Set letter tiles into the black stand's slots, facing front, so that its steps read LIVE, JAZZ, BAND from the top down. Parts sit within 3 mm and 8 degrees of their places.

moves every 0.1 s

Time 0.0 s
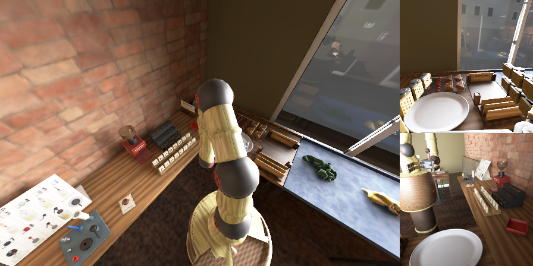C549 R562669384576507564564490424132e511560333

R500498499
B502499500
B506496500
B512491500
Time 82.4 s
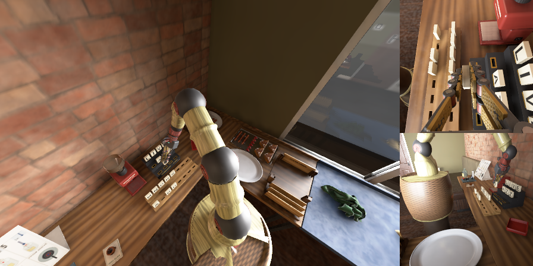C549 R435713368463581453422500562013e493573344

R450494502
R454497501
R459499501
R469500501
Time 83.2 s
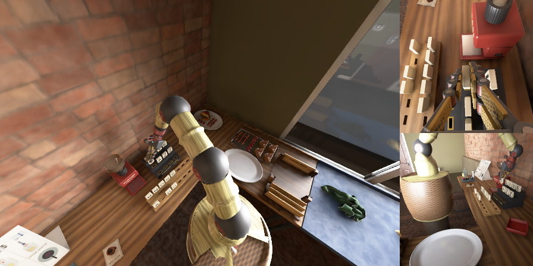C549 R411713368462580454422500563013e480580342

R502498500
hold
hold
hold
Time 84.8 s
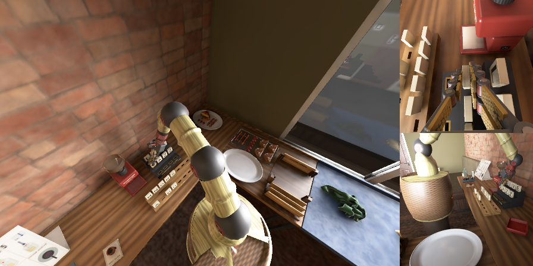C549 R412727369463579452421500562013e477590347

R501506500
R502507499
R502504499
hold
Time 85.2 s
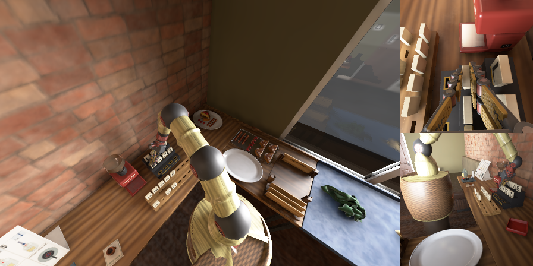C549 R412729369463579452421500562013e477592348

hold
R502498499500500500516
hold
hold
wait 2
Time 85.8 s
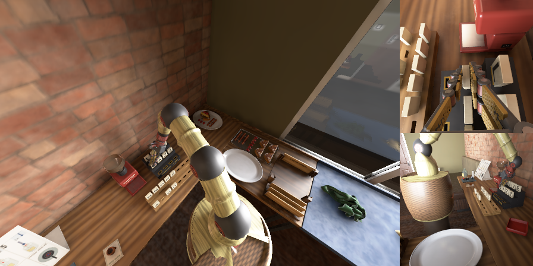C549 R412729369463579452421500562016e476592348

hold
hold
hold
hold
hold
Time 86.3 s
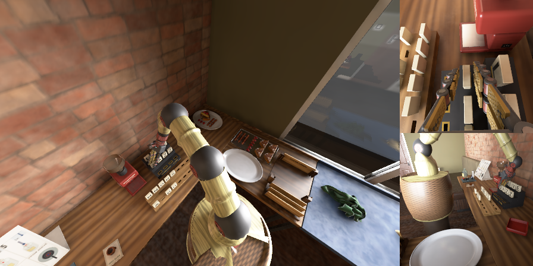C549 R412729369463579452421501562029e476592348

hold
hold
R501497499
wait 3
R502485500
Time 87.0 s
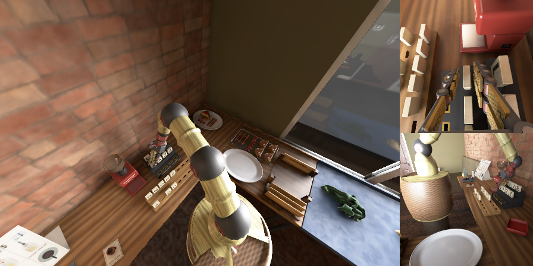C549 R412729369463579452421501562029e476592348

R504472498
R512466492
R524472483500501500500
R534487476
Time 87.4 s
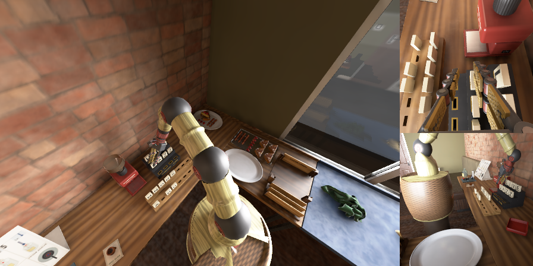C549 R417718365462580453422500562029e481581343

R540503471500501500500
R543513469500501499500
R542515470500501499500
R542517470500501499500
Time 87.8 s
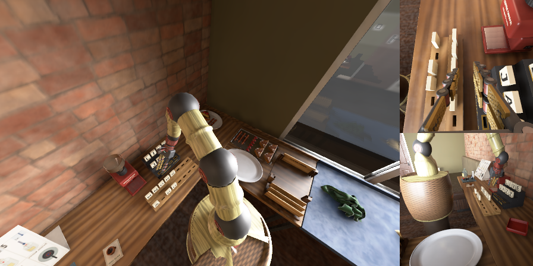C549 R434722353461580454423500564029e488575340

R541518470500501500500e511501506
R539519472500501500500e511504507
R535519475e510507507
R528518479500500499500e506510506
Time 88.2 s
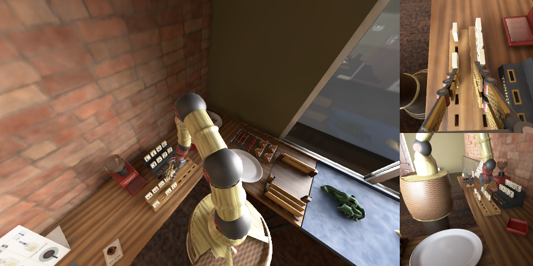C549 R450731341460580455424500565029e493577342

R519512486e503508506
R510507492e500506505
hold
hold
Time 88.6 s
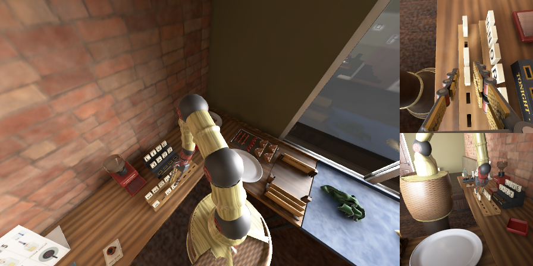C549 R455735337461580455424500565029e495579344

hold
hold
hold
R499507497
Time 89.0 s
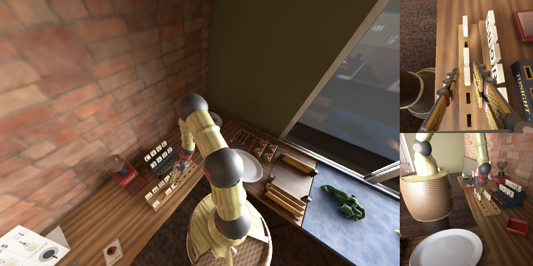C549 R455735338461580455424500565029e495579344

R496517494
R495523494
R496522496
R499517497501500500500
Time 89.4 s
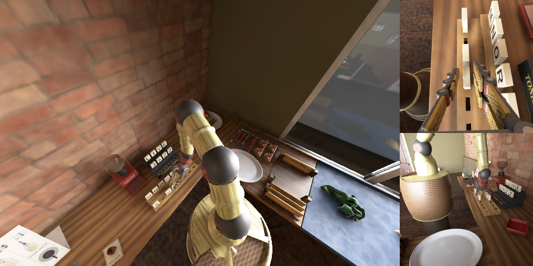C549 R453745335461580454424501565029e491587346

R501511498
R502505499
hold
hold
